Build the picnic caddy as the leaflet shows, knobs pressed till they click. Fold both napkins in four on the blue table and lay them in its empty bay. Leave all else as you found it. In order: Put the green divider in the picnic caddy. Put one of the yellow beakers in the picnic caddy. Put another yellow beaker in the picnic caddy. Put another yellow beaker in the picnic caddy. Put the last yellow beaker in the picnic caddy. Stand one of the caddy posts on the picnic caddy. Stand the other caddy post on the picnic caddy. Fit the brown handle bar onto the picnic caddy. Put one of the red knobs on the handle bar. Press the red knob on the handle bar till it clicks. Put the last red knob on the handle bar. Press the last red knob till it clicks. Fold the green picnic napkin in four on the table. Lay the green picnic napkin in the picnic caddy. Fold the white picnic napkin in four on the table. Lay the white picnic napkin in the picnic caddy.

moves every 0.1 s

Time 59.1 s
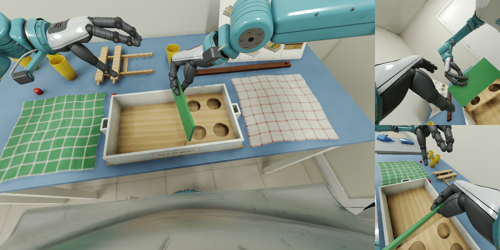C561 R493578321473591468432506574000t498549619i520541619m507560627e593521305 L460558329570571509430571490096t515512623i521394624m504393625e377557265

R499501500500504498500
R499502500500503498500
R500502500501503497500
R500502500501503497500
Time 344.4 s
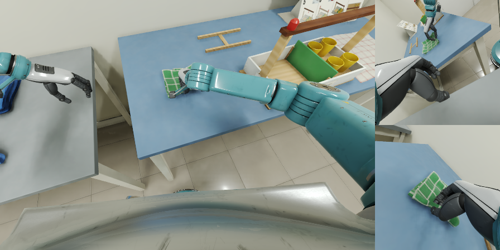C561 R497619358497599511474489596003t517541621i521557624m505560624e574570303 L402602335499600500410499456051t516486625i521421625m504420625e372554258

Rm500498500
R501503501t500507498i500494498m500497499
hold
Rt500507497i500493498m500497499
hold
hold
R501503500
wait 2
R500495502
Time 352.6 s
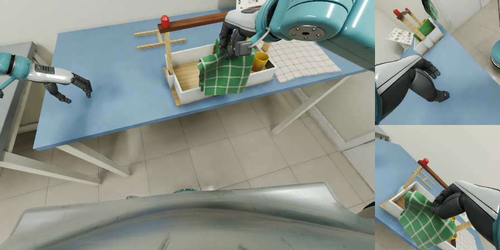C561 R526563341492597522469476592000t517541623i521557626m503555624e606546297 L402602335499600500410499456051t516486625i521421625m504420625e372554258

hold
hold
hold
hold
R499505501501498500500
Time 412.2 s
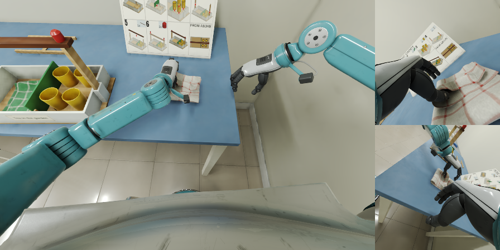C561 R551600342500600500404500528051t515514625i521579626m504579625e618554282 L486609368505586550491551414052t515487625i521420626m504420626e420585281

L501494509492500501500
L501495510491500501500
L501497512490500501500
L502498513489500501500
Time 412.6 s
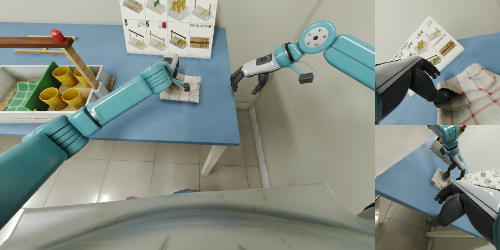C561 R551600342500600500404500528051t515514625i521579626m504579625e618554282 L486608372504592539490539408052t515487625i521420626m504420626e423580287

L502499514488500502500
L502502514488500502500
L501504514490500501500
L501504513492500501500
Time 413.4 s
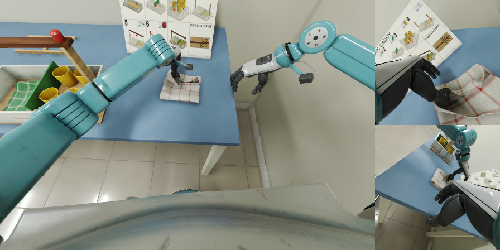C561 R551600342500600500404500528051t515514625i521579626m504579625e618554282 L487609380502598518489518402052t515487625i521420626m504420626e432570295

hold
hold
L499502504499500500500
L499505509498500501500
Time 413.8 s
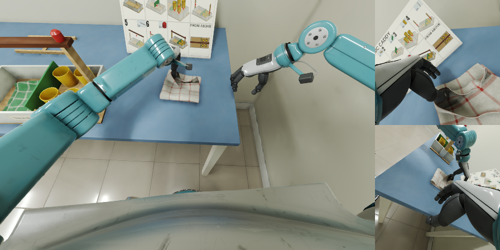C561 R551600342500600500404500528051t515514625i521579626m504579625e618554282 L487610381502599517489517402052t515487625i521420626m504420626e432570295

L500506512497500501500
L501505511
L500505511499500500500
L500505510
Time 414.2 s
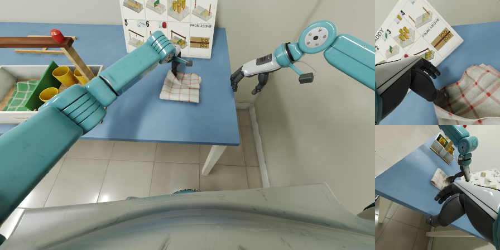C561 R551600342500600500404500528051t515514625i521579626m504579625e618554282 L487612385501599514489514402052t515487625i521420626m504420626e438567297

L501503510
L502501510
L502499510501500500500
L501497510502500500500e506491503
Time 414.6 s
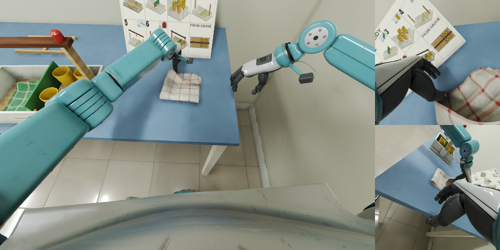C561 R551600342500600500404500528051t515514625i521579626m504579625e618554282 L488613390501599515489515402052t515487625i521420626m504420626e443564298

L501493508504500499500e500492503
L500491506504500499500e496494502
L500493503
L500498501501500500500
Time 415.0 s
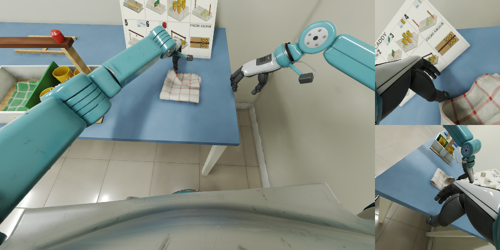C561 R551600342500600500404500528051t515514625i521579626m504579625e618554282 L488610392502598519489519402052t515487625i521420626m504420626e443561299

hold
hold
hold
hold
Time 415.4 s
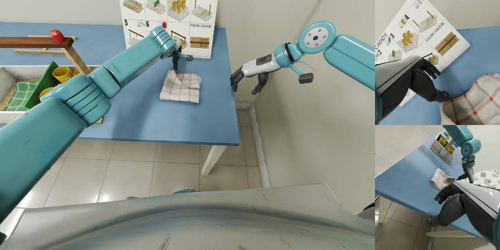C561 R551600342500600500404500528051t515514625i521579626m504579625e618554282 L488610392502598519489519403052t515487625i521420626m504420626e442562299

hold
hold
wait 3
L503489495
L506478488
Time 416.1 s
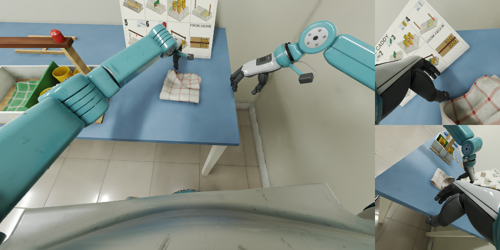C561 R551600342500600500404500528051t515514625i521579626m504579625e618554281 L489607391502598519489519403052t515487625i521420626m504420626e441562299

L510477478
L514483468
L516491461
L516498458e487512494
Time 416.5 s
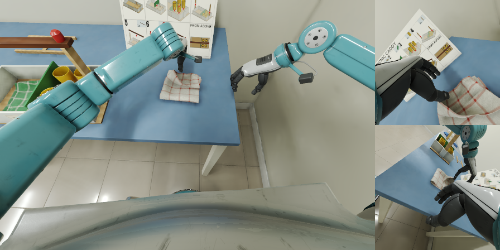C561 R551600342500600500404500528051t515514625i521579626m504579625e618554282 L495600376502598520489520403052t515487625i521420626m504420626e434565298

L515505458
L513511462
L509517471
L506521480
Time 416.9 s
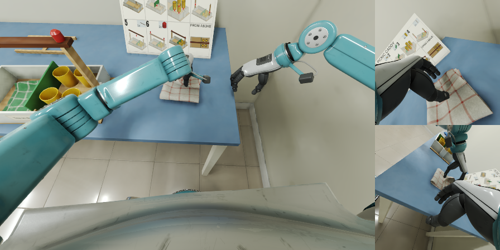C561 R551600342500600500404500528051t515514625i521579626m504579625e618554282 L499606362502598520489520403052t515487625i521420626m504420626e431571294

L504522491
L503520499
L502515505
L501509510
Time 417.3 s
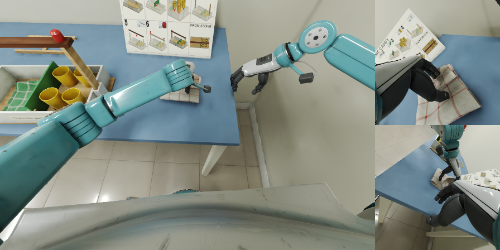C561 R551600342500600500404500528051t515514625i521579626m504579625e618554282 L500613362502598519489519402052t515487625i521420626m504420626e433575292

L501504513
L501502514
L502501514499500500500
L501500514498500500500
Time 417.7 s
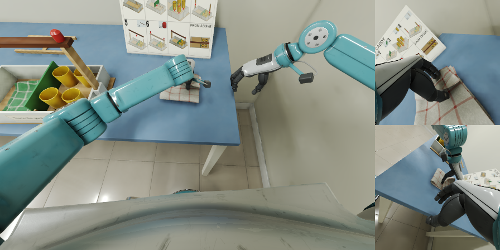C561 R551600342500600500404500528051t515514625i521579626m504579625e618554282 L501614368502598518489518402052t515487625i521420626m504420626e436574293

L502500514498500500500
L501500513498500500500
L501500513498500500500
L501501512498500501500e510489506
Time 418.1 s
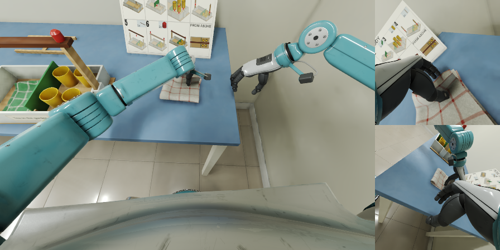C561 R551600342500600500404500528051t515514625i521579626m504579625e618554282 L501614373502599514489515402052t515487625i521420626m504420626e441570295

L502501511e508488506
L501500510e507490504
L501501509e506492503
L501502508e506493503
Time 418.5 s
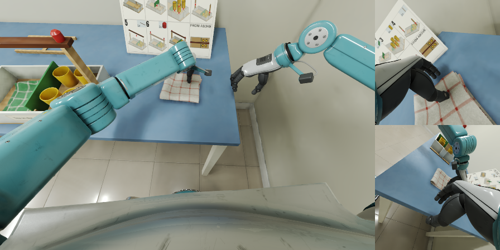C561 R551600342500600500404500528051t515514625i521579626m504579625e618554282 L502615378501599514489514402052t515487625i521420626m504420626e444566297

L501503506e504494502
L500503504e503495502
L500502502
L500502501
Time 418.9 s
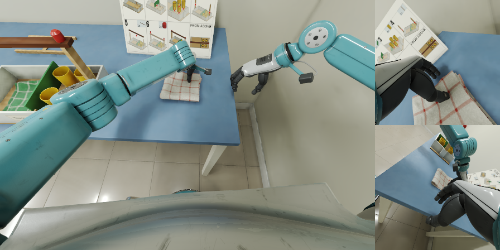C561 R551600342500600500404500528051t515514625i521579626m504579625e618554282 L502615379501599514489514402053t515488625i521420626m504420626e446564298

hold
L500501500t501499499
L499495500e496495502
L498488499t501498499e491489505
L496482497e486486506
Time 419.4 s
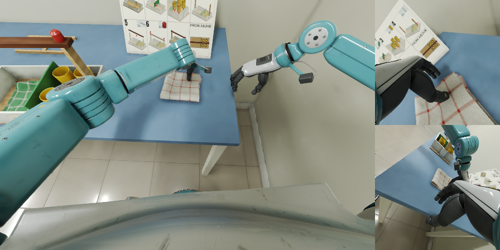C561 R551600342500600500404500528051t515514625i521579626m504579625e618554281 L502613379501599514489514402052t515486624i521420626m504420626e444561299

L494482496t500500501e485489505
L495488497
hold
hold
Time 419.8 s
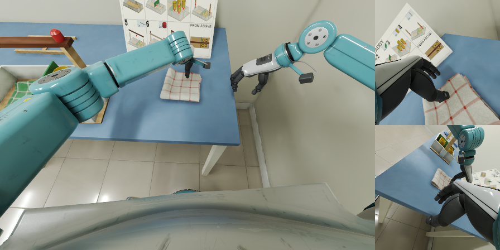C561 R551600342500600500404500528051t515514625i521579626m504579625e618554282 L500608378501599514489514402052t515487625i521420626m504420626e440558300

hold
R503498493500502500500 L498499493t500495500i500505500m500506500
R506496486500503500500 L495498485499500500500
R509495478500505500500 L492496476498500500500i500506500
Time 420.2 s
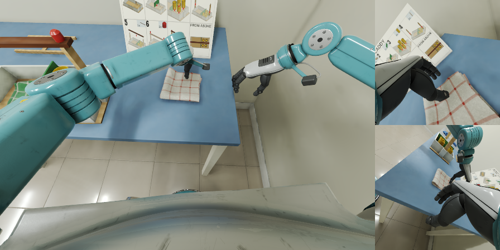C561 R552599339500600500405500530051t515514625i521579626m504579625e620553279 L499607375501599514489514402045t515483625i521423626m504424626e437559300

R511494473500507500500 L490495470t500498499i500502499m500501499
R512493471500507500500 L489495468498500500500t500493499i500505499m500503499
R512492471500507500500 L489496468498500500500t500499500i500502500m500501500
R511493471500507500500 L490498468498500500500t500494499i500505500m500503500e477502494
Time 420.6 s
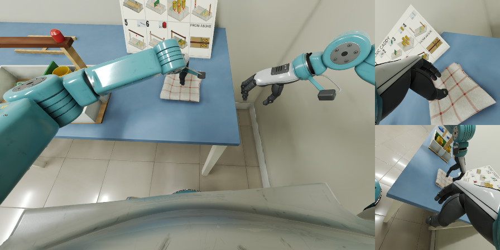C561 R557596327500600500408500540051t515514625i521579626m504579625e628546267 L495605361501599512489512401036t516478624i521428625m504427625e426561298

R511493472499507500500 L491501468t500501500i500499500m500500501e480502494
R511493473499506500500 L492506471
R510494476500505501500 L494512476499500500500m500499500
R508496481500504501500 L497513486
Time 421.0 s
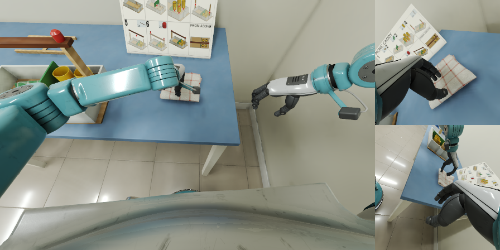C561 R562593315500600500412500548051t515514625i521579626m504579625e633537254 L491608349501599511489511401037t515479624i521427625m504427626e418564295

R505497487499503500500 L499513494
R503498494 L500508498
R501499498500501500500
hold
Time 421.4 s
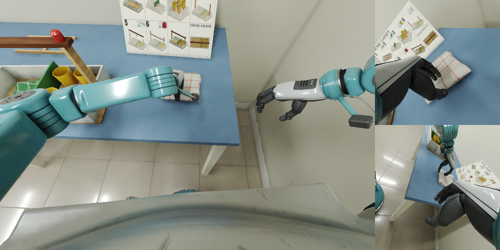C561 R563592312500600500414500551051t515514625i521579626m504579625e634534250 L491611347501599510489511401038t515479624i521427625m504427625e418566294

R500501500
L500501500
L501505500
L500510501
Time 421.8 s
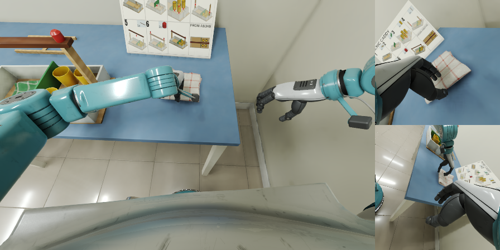C561 R563593312500600500414500551051t515514625i521579626m504579625e634534250 L491612347501599510489510401038t515479624i521427625m504427625e418566294

L500511501
L500511501
L500510500
L500509500
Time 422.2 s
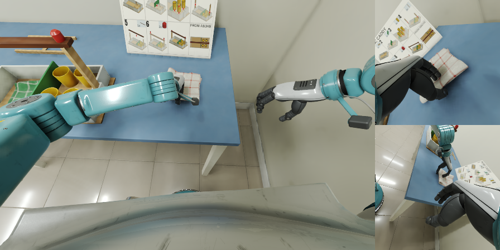C561 R563593312500600500414500551051t515514625i521579626m504579625e634534250 L491616348501599510489510401038t515479624i521427625m504427625e418569293

L500508500
L500506500
L499505500t501501501
L499504500
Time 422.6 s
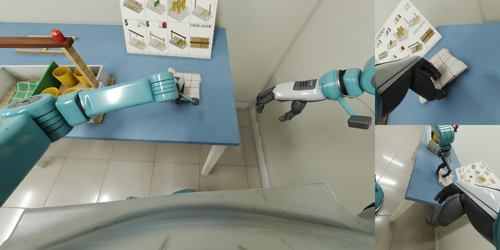C561 R563593312500600500414500551051t515514625i521579626m504579625e634534250 L491616348502600510489510401037t514479624i521427625m504427625e419569293

L499503500
Lt501499500i500502500m500502500
L499503501t501497500i500501500m500501500
L499503502t501493499i500504500m500502500
Lt501487498i500507499m500504499
L500502503
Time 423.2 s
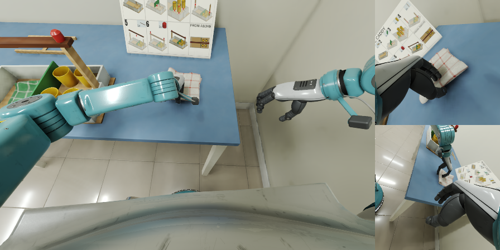C561 R563593312500600500414500551051t515514625i521579626m504579625e634534250 L491617348501600510489510401026t515472623i521432625m504430625e418569293

Lt501487497i500508498m500505499
L500501502t501490497i500507498m500505499
L500501502i500506499m500505499
L500502502t500495499
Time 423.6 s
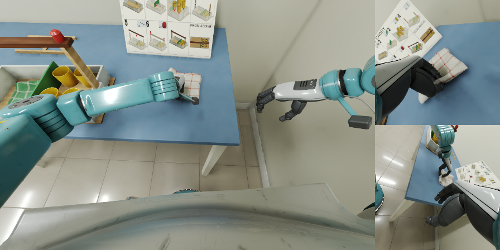C561 R563593312500600500414500551051t515514625i521579626m504579625e634534250 L491617349501599510489510401008t516461620i521440623m504436624e419569293

R500500500 L500503502t500497500i500503500m500503500
L500503502t500497500i500503500m500503500
L500503502t500496499m500503500
L500504502i500503499m500503500
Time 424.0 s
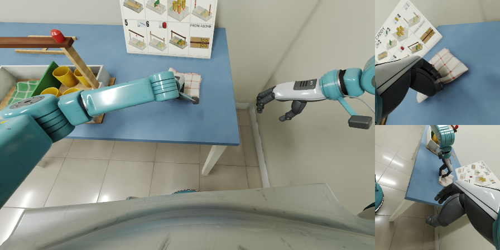C561 R563593312500600500414500551051t515514625i521579626m504579625e634534250 L491618350502599511489511401004t516460621i521442623m504439623e419569293

L500504502t500495499i500503499
L500503502m500503500
L500503502t500494499i500504500
L500504502
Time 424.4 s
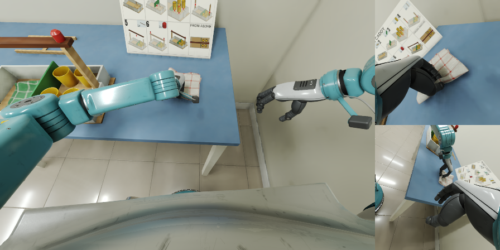C561 R563593312500600500414500551051t515514625i521579626m504579625e634534250 L491617351501599511489511401003t516459622i521443624m504441624e420569293

L500503502t501493498i500505499m500502500
Lm500503500
Lt501492497i500506498
hold
hold
Lm500503499
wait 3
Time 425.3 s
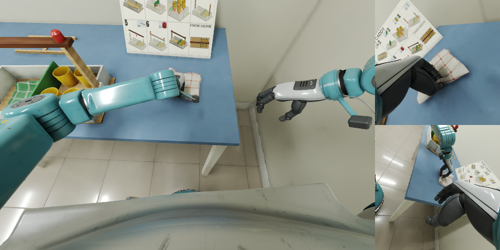C561 R563593312500600500414500551051t515514625i521579626m504579625e634534250 L492617351501599511489511401001t516459622i521443624m504443624e420569293

L500496502
L500490505
L501481508
L501475509t501492498
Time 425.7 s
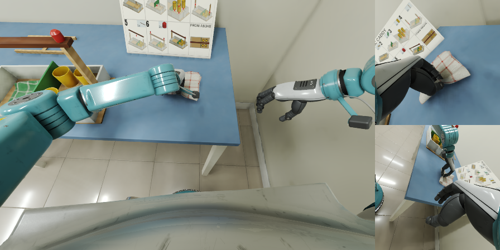C561 R563593312500600500414500551051t515514625i521579626m504579625e634534250 L492613353501599510489510401000t516459622i521444624m504444624e420567294

L501472508
L500472506
L498471503501501500500t501491497i499506498m501502499e496484506
L497471500502501500500
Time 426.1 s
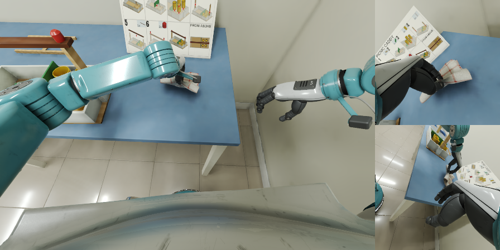C561 R563593312500600500414500551051t515514625i521579626m504579625e634534250 L492601355502599511488511401000t516458622i521444624m504444624e420561297

L495471498i499507498
L496472496502501500500
L495473495502501500500
L494472495502500500500
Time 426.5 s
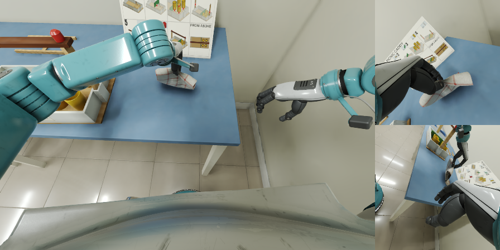C561 R563592312500600500414500551051t515514625i521579626m504579625e634534250 L490588354502599514487514402000t516458622i521444624m505444624e417556298

L492473494502501499500m500503499
L490474493502501499500e487487499
L486478490502501500500e484487497
L482481488
